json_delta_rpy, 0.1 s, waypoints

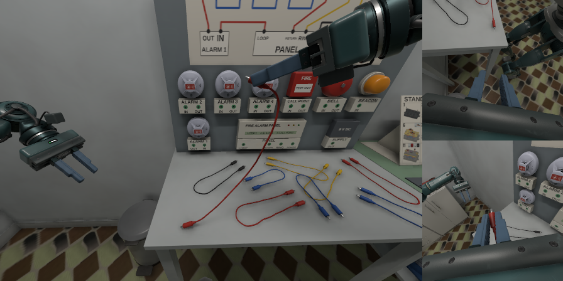R 391 -99 387, 49 75 -45, 84 -55 -1, 12. L 427 331 140, -24 -67 -71, -94 34 0, 28. Base. Head -2 31. Camera 119 -3 426, 85 -3 -52, -3 -100 0

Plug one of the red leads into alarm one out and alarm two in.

{"right": {"position": {"x": -0.7, "y": -13.0, "z": 98.5}, "rotation": {"roll": 3.7, "pitch": -2.6, "yaw": -5.7}, "grip": 0.00}, "left": {"position": {"x": 0.0, "y": 0.1, "z": 0.0}, "rotation": {"roll": 0.1, "pitch": -0.1, "yaw": -0.1}}, "base": {"forward": -0.2, "left": -0.2, "turn_left": 0.0}}
